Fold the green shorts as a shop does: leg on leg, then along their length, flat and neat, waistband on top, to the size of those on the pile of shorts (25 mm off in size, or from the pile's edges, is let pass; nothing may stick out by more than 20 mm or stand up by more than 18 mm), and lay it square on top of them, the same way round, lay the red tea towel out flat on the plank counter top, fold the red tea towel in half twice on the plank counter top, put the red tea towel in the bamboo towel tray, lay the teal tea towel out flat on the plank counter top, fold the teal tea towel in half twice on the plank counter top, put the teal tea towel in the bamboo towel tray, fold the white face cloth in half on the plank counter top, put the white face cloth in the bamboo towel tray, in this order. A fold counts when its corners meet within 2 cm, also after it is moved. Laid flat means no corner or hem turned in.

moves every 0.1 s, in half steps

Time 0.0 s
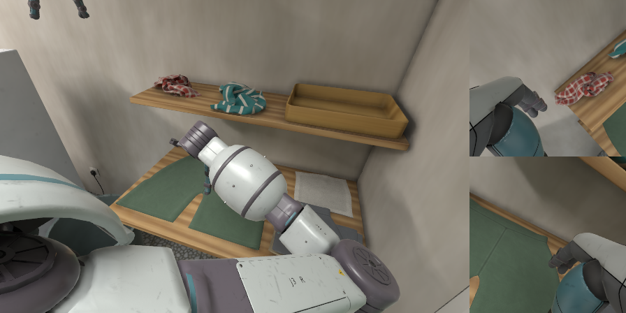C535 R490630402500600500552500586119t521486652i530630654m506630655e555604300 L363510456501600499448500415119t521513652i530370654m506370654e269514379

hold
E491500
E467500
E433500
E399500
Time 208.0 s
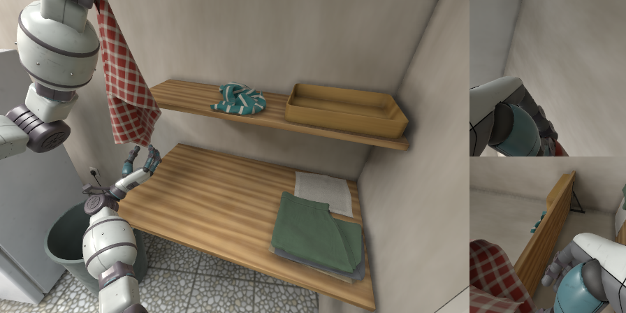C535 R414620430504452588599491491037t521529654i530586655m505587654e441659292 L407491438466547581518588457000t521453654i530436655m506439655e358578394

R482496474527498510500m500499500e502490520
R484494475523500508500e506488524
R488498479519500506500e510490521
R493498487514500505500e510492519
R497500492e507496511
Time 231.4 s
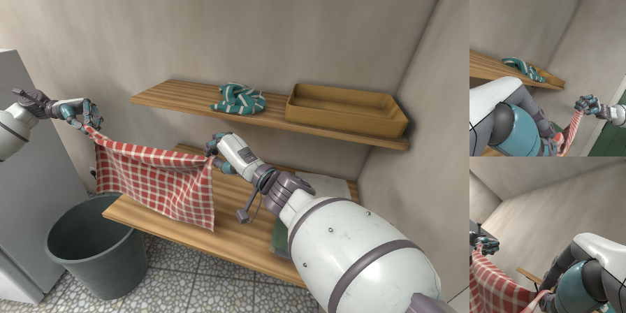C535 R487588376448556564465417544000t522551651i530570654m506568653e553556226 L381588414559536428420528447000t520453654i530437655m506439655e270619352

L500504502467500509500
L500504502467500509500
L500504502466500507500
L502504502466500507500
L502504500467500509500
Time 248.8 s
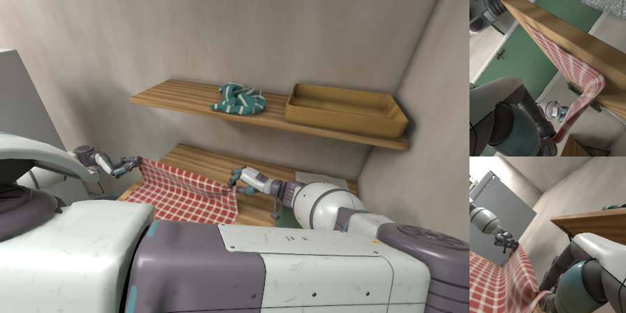C535 R503648411444572541440430540000t522551651i530570654m506568653e563572287 L395648449593476526468478592000t521453654i530437655m506439655e278630365

R511534533498494496500 L511534533492500503500
R511534535498494496500 L513534535492500503500
R513536535495494494500 L511534535492498505500
R513534535495494494500 L511532535490498505500
R513532535497494494500 L509532535490498505500
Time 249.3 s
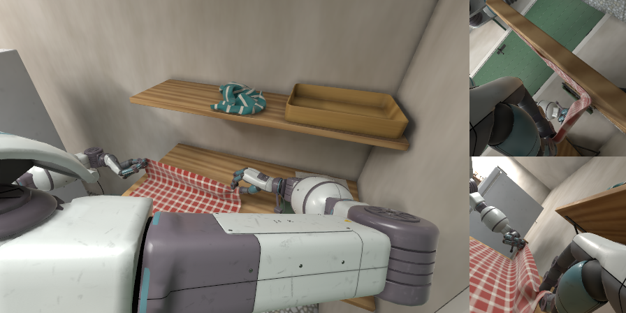C535 R507657420444575536436434538000t522551651i530570654m506568653e559577300 L398657458594480528469485594000t521453654i530437655m506439655e287632372

R511532535498494496500e483512558 L511534533490500503500
R511534537495494494500 L511532535492500503500
R511534539495494494500 L513532537492500503500
R513532539497494494500 L513532537490498505500
R513532539497494494500 L513530539490498505500
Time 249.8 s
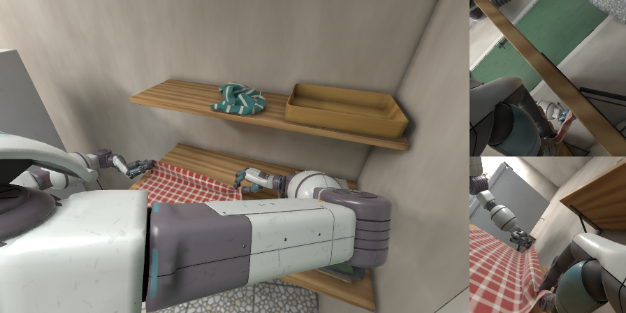C535 R510666430445578530431437536000t522551651i530570654m506568653e554581315 L401666467595485529470491595000t521453654i530437655m506439655e298634380

R514528541497494494500 L511526539490498505500
R514522541497494494500 L514522541492500503500
R516520541498494496500 L514518541492500503500
R514514541498496496500 L514512541494498503500
R511510537498496496500 L511510537494498503500
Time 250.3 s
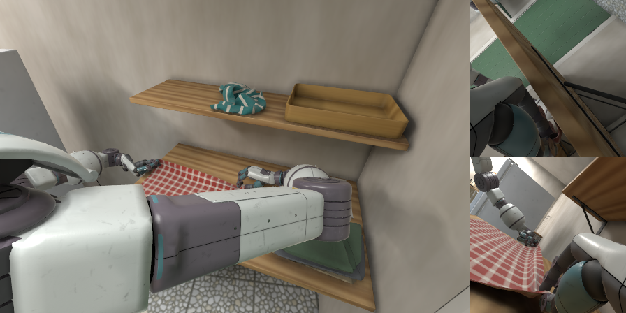C535 R513672440446580526427440534000t522551651i530570654m506568653e545586330 L405671477595489530470497595000t521453654i530437655m506439655e311632389

R511504529 L509506529
R508504521 L508504519498500502500
R505504512 L503502510
L500500504
hold
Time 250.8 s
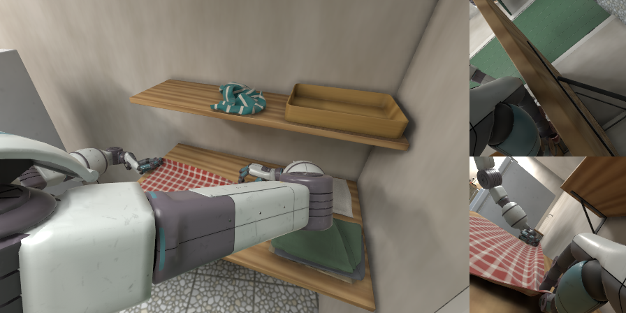C535 R515673445447581525426441533000t522551651i530570654m506568653e541588336 L406672482595491530470499595000t521453654i530437655m506439655e317629393

R500498498
hold
hold
E498501
E483512
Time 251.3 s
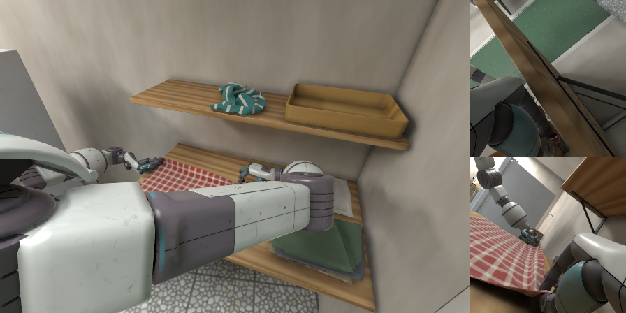C535 R515673445447581525426441533000t522551651i530570654m506568653e541588336 L406672482595491530469498595000t521453654i530437655m506439655e317629393

E460528
E443540
E445539
hold
hold
